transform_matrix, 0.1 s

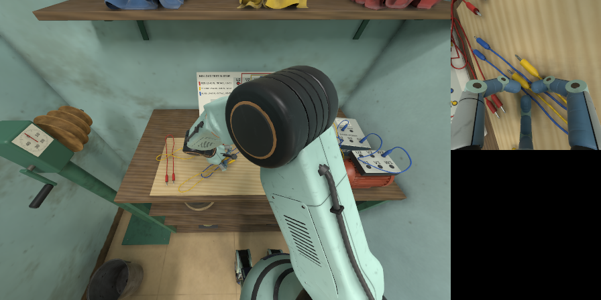R 448 208 925, 33 -39 -86, -54 67 -51, 20, tips 0 -18 132, 15 9 132, -15 9 133. Base. Camera 47 209 1521, 60 -1 -80, -1 -100 0
matrix: -0.773 -0.542 0.331 0.448 -0.635 0.668 -0.389 0.208 -0.010 -0.511 -0.860 0.925; gripper: 0.020; thumb: 0.000 -0.018 0.132; index: 0.015 0.009 0.132; middle: -0.015 0.009 0.133
base: 0.000 0.000 0.000

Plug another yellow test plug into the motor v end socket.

matrix: -0.772 -0.542 0.331 0.449 -0.635 0.667 -0.389 0.207 -0.010 -0.511 -0.859 0.919; thumb: 0.000 -0.018 0.133; middle: -0.016 0.009 0.133
